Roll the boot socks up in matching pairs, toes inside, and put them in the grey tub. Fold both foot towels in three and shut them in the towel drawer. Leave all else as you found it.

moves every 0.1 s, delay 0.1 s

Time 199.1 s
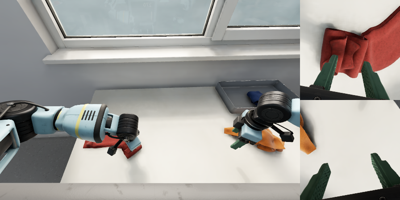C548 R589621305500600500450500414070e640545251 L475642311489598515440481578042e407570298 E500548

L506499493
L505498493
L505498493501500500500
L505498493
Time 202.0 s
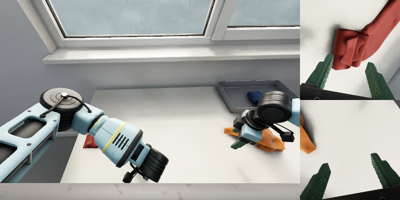C548 R589621305500600500450500414070e640545251 L482639303463579549452438562056e438566304 E500548

L500506504502500502500e510495501
L499506504502500502500e509497501
L499506503502500502500e508499500
L499505503502499502500
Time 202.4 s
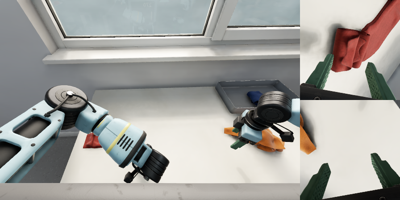C548 R589621305500600500450500414070e640545251 L481642304460576552454435560056e442564304 E500548

L498502505
L495499506
L494497508
L494498507
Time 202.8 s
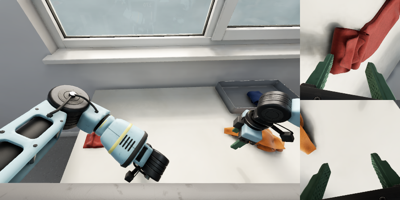C548 R589621305500600500450500414070e640545251 L480642306458574552454433559056e441564305 E500548

L495498506
L496497506
L496497506
L495498506
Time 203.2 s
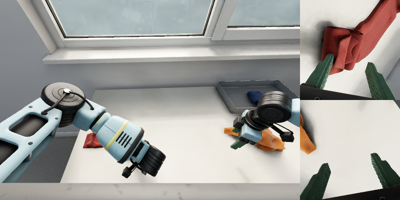C548 R589621305500600500450500414070e640545251 L478641309459574552454433559056e439563305 E500548

L495498505
L496497505
hold
hold
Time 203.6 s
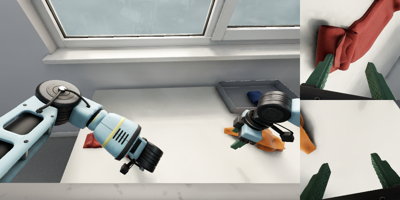C548 R589621305500600500450500414070e640545251 L476640312459574552454433559056e436561306 E500548

hold
hold
L497500504499500499500
L494500508497501498497
L492500510497501497500
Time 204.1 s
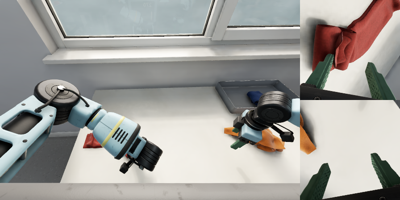C548 R589621305500600500450500414070e640545251 L475640313459575552454434560056e434560306 E500548

L492500510497500497497
L493500509495500496500
L494501508494500496500
L494501508495500496500
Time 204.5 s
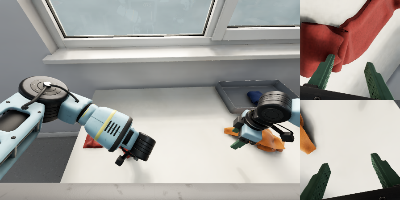C548 R589621305500600500450500414070e640545251 L472640317464581547451441564052e426557306 E500548

L494500507495500495496
L498497502493500494500
L503494497491500493500
L505493495491500493500
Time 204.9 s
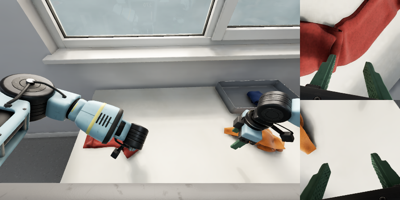C548 R589621305500600500450500414070e640545251 L471639319470587539447451569048e419554305 E500548

L505493494491500493500
L505497491493500495500
L507501489495500496497
L508503488496500497500
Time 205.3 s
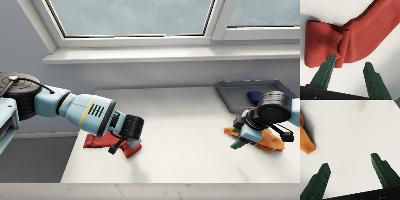C548 R589621305500600500450500414070e640545251 L473637316478593529443463574048e416553304 E500548

L508503488496500497500
L508503488497500497500
L508503488497500497500
L508503488496500497500
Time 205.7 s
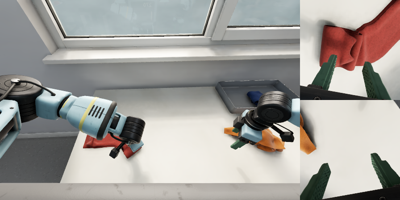C548 R589621305500600500450500414070e640545251 L477639310482596523442471576045e416556304 E500548

L508503488496500498500
L508503488496500498500e504501501
L507502489497500497500
L504501494498500498500
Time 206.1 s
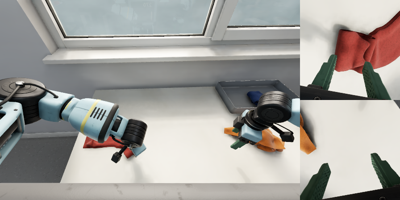C548 R589621305500600500450500414070e640545251 L480640305486597518441477577045e417557304 E500548

hold
hold
L500506499
L500511499499500499500
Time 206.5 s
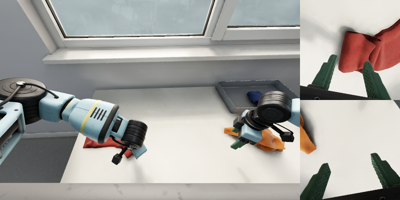C548 R589621305500600500450500414070e640545251 L481640304487598517441479578045e417558304 E500548

L500513499
L499513500499499499500
L500513499499499499500
L500512499499500499500
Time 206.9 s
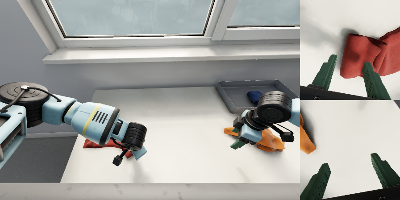C548 R589621305500600500450500414070e640545251 L481646304488598515440481578045e417562303 E500548

L500511500498500498500
L500509500
L500508500498500499500
L500508500499500499494
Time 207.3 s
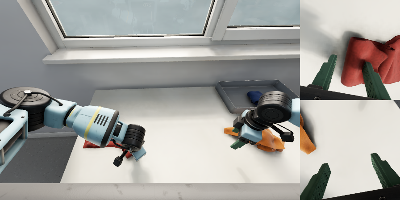C548 R589621305500600500450500414070e640545251 L481650304490599512439484578045e416564302 E500548

L499505501
L498502501501500500495
L498501502501500501500
L498501502501500501495
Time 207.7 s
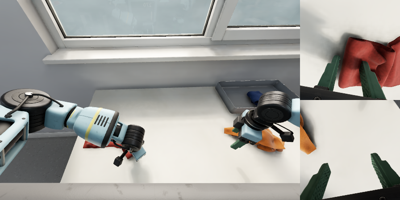C548 R589621305500600500450500414070e640545251 L480652304491599513439484578035e416565302 E500548

L498501502502500502500
L498502501502500502495
L498502502502500502500
L498501502502500502495
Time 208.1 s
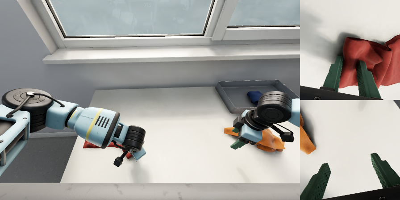C548 R589621305500600500450500414070e640545251 L480652305488598515440481577025e417565303 E500548

L497501502503500503500
L498501502504500503495
L498501502504500503500
L498501502504500503500
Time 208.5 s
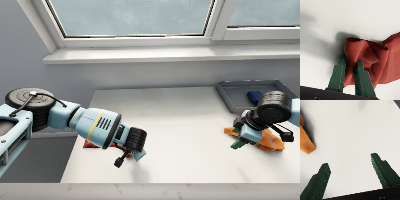C548 R589621305500600500450500414070e640545251 L479652306485597520440475576016e419565303 E500548

L499501502503500503500
L499501501
hold
L499501500500500500493
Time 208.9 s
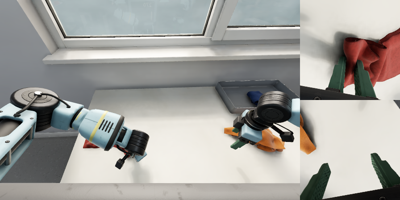C548 R589621305500600500450500414070e640545251 L479652307481595524441470575016e421565303 E500548

hold
hold
hold
L500502499500500500495
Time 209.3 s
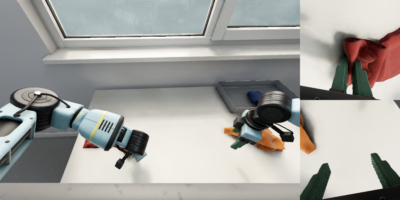C548 R589621305500600500450500414070e640545251 L478652307481595524442469575010e421565303 E500548

L500502499500500500495
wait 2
L500501500
L500499499
L501497499
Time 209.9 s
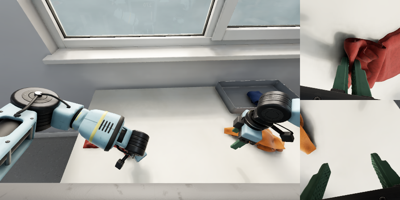C548 R589621305500600500450500414070e640545251 L479651307481595524442469575007e421565303 E500548

L501496499
L502495499
L504496497
L505498495
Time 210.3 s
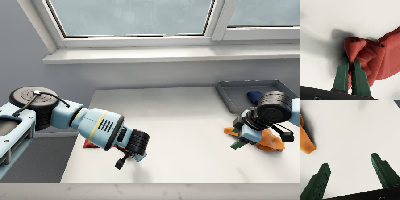C548 R589621305500600500450500414070e640545251 L479650306481595524441469575007e421564304 E500548

L506499493499500499500
L506499493498500499500e504499501
L506499493498500499500e505498501
L505500493499500499500
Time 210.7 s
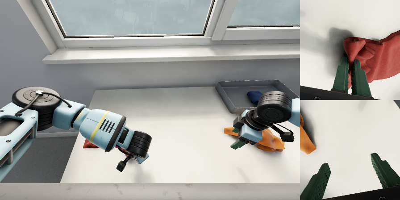C548 R589621305500600500450500414070e640545251 L482649303482596522441471576007e423564304 E500548

L503500495
hold
hold
hold
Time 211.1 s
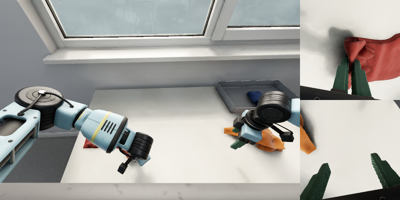C548 R589621305500600500450500414070e640545251 L483649302483596522441472576007e424564304 E500548

L500497501497500497500
L499494502494500495500
L498493503493500494500
L498494502492500494500
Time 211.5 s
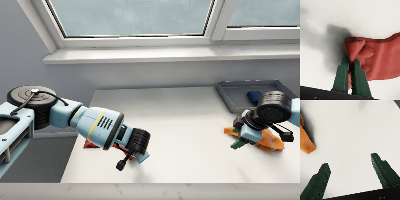C548 R589621305500600500450500414070e640545251 L482647302487598516440479577007e420563304 E500548

L498494502491500493500
L498495503490500492500
L497495504489500492500
L497495504489500492500
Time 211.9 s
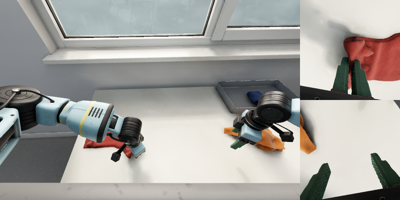C548 R589621305500600500450500414070e640545251 L481645304499600501439499579007e410561301 E500548

L497494504490500491500
L497494503490500491500
L497495503489500492500
L498495503489500492500
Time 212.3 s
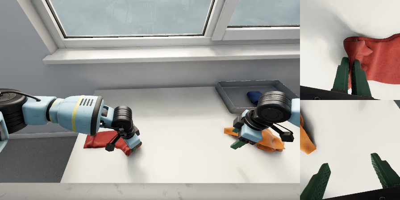C548 R589621305500600500450500414070e640545251 L480642305510599487440517578007e404561299 E500548

L497496504489500491500
L497498504488500491500
L497500503488500491500
L497499503489500491500
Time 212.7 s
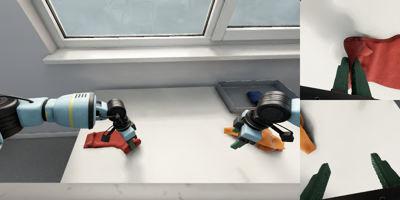C548 R589621305500600500450500414070e640545251 L479641307524592469444540573007e399565296 E500548

L497499504489500491500
L497499504488500491500
L497499504488500491500
L497499504489500491500
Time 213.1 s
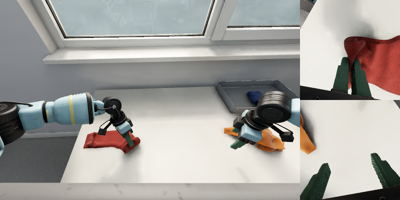C548 R589621305500600500450500414070e640545251 L478640308534583455450556565007e398568294 E500548

L496501504491500493500
L496504505494500495500
L496504506495500496500
L496505505495500496500
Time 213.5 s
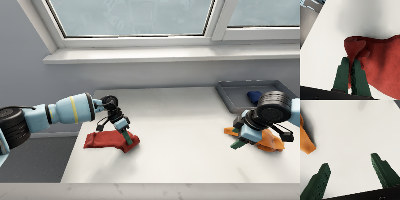C548 R589621305500600500450500414070e640545251 L476641311542573446456568558007e399573293 E500548

L495505505495499496500
L495505505495499497500
L496505506497500498500
L496506506498501498500
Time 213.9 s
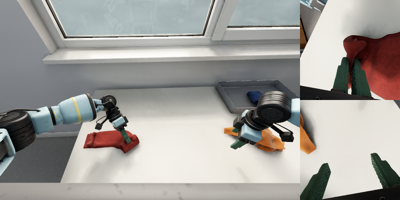C548 R589621305500600500450500414070e640545251 L474643313546566441459575553007e402577293 E500548

L496507505498500499500
L496507504498500499500
L498504503499500499500
L499502501
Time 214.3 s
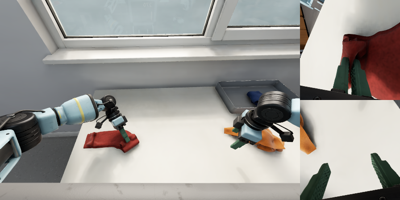C548 R589621305500600500450500414070e640545251 L472646315547564439461577551007e404579293 E500548

hold
hold
L498498502499500500500
L497497505498500499500
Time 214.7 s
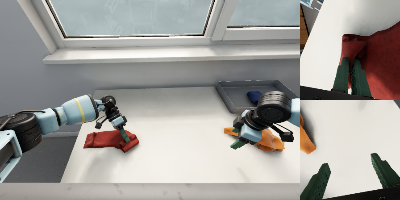C548 R589621305500600500450500414070e640545251 L472646315547564439461577550007e404579293 E500548

L497496505498500498500
L497497504
L496499504499500499500
L496500505498500499500
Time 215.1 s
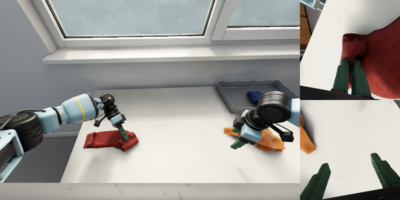C548 R589621305500600500450500414070e640545251 L470645318548562438462579549007e405579293 E500548

L497501505498500499500
L497502505499500499500
L496502504499500499500
L496501504499500499500
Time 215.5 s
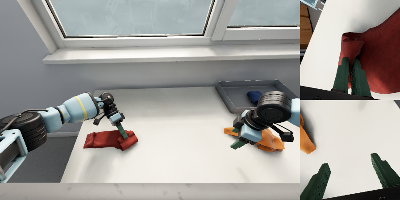C548 R589621305500600500450500414070e640545251 L469645320549560437463580547007e408580294 E500548

hold
hold
L500501500
hold
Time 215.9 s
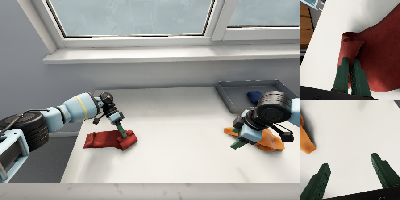C548 R589621305500600500450500414070e640545251 L468646320549559436464581547007e408580294 E500548

L500500500
hold
L501500499
L503502496501500501500
L505504493502500501500
L506505492502500502500
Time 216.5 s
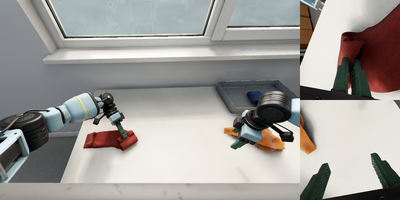C548 R589621305500600500450500414070e640545251 L469646320549560437463580547007e408580294 E500548

L505505493502500502505
L503502495
L501499498500500500505
L501498499
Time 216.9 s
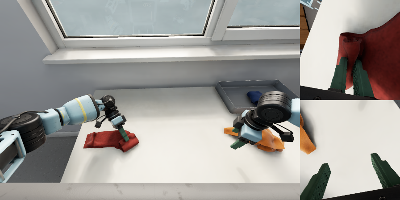C548 R589621305500600500450500414070e640545251 L471648317548563438461578549012e406580293 E500548

L502498499500500500504
L501498499
L501498499500500500505
L501497499
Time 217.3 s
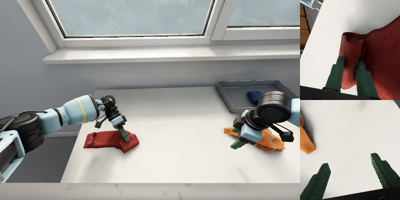C548 R589621305500600500450500414070e640545251 L471647316548563438461578549026e405579293 E500548

hold
L498498503
L495498506
L494498508
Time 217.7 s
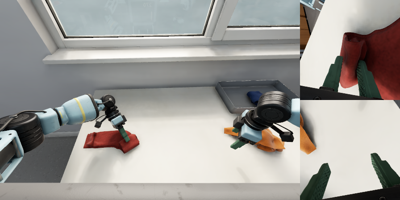C548 R589621305500600500450500414070e640545251 L471646317548563438462578549026e405579293 E500548

L494499508
L494499508
L494498507501500500504
L496495505503500502500
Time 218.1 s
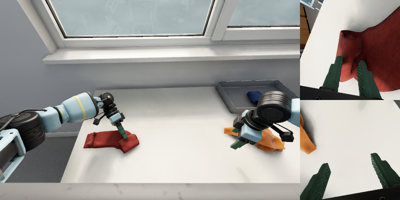C548 R589621305500600500450500414070e640545251 L468645320548563438462578549027e406578294 E500548

L497493503505500504503e491488502
L498493502505500505500e490486502
L499493502505500504503
L499493502505500504500
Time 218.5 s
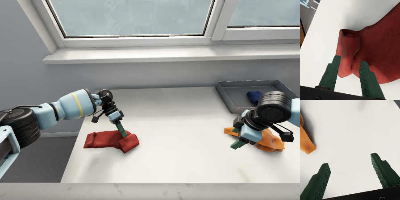C548 R589621305500600500450500414070e640545251 L467642322544569443457572555036e403573295 E500548

L498491502506500504504
L498492502506500504500
L498493502504500504500
L499497501502500502500
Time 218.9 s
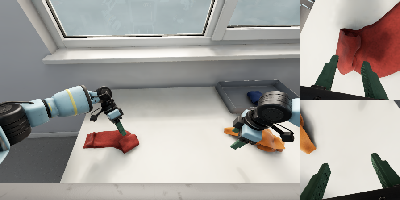C548 R589621305500600500450500414070e640545251 L467639322540576449454565560040e399569295 E500548

hold
hold
L503499497504501503500
L506498493508501506503
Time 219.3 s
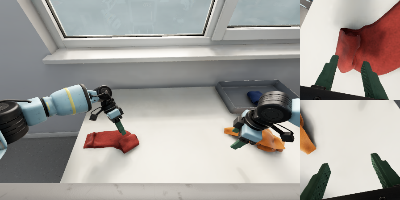C548 R589621305500600500450500414070e640545251 L466638322539578450452563561040e399568294 E500548

L507496492509501507500
L506497492509502507500
L506497493509502507500
L506497492509502507500
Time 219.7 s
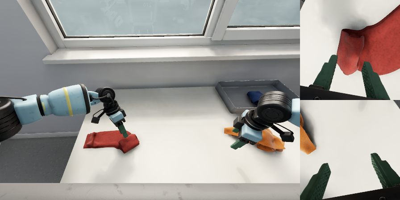C548 R589621305500600500450500414070e640545251 L469637319529587461448549570043e397563295 E500548

L506497492509502506500
L506497493509501506503
L506496493509501507500
L507496493509502507500
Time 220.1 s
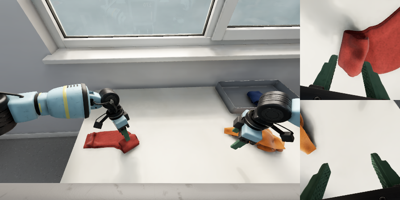C548 R589621305500600500450500414070e640545251 L472636316519594473446533577046e397559296 E500548

L507496492509502507500
L506497493510502507500
L504501495511501507500
L503506496511500508500
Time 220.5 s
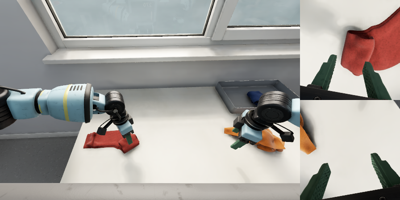C548 R589621305500600500450500414070e640545251 L475634313509599487445515582046e400555299 E500548

L502509497512500509500e515495508
L502509498512500509500
L502508498512500508500
L502508497512500508500
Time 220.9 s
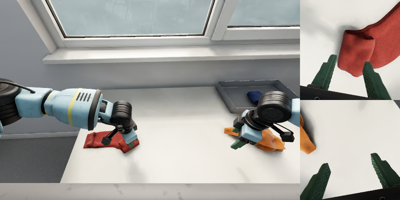C548 R589621305500600500450500414070e640545251 L476638311496600505445494583046e407554302 E500548

L501507497513500509500
L501508497512501508500
L501510498
L501513499500500500500
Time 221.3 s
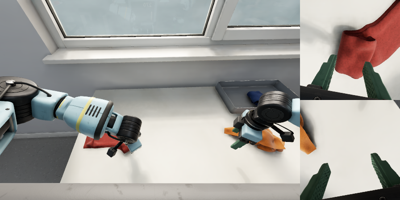C548 R589621305500600500450500414070e640545251 L476641310485596522447473581046e415557304 E500548

L500515499497499498500
L500516499497500498500
L500513500
L500510500499500499500
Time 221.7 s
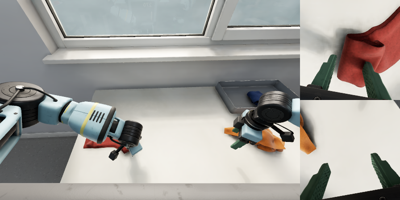C548 R589621305500600500450500414070e640545251 L476648310487597519446477581046e414561303 E500548

L500508500499500499500
L500508500499500499495
L500505501500500500500
L499502501501500501495
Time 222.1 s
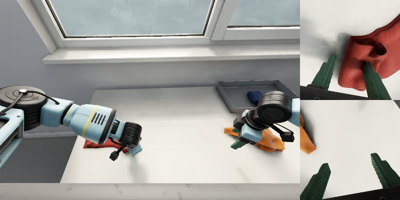C548 R589621305500600500450500414070e640545251 L476651310488598518446478581041e414563302 E500548

L499501502502500502500
L499502502503500502495
L498502502503500502500
L498501501503500502494
